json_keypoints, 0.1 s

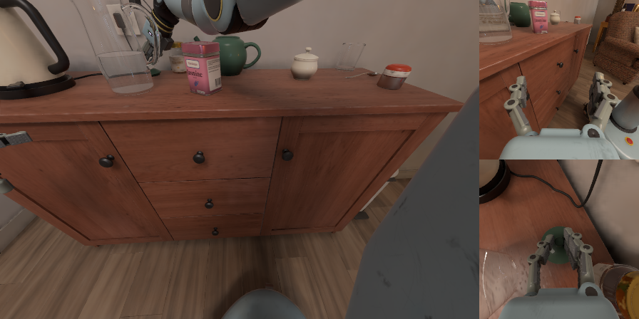R 838 -335 848, 66 30 -69, 41 -91 -1, 19. L 549 27 793, -27 -95 -13, -96 27 0, 104. Camera 138 -63 960, 50 -56 -66, -75 -67 0
{"right": {"points": [759.4, -370.5, 930.8, 830.4, -317.0, 847.9, 846.3, -352.8, 847.6]}, "left": {"points": [581.1, 141.9, 808.5, 489.5, 43.9, 792.9, 608.9, 10.8, 792.3]}}

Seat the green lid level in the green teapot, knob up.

{"right": {"points": [756.2, -372.4, 972.9, 831.1, -327.6, 890.0, 839.4, -346.3, 889.9]}, "left": {"points": [581.0, 142.0, 808.6, 489.3, 44.1, 793.0, 608.7, 10.8, 792.6]}}
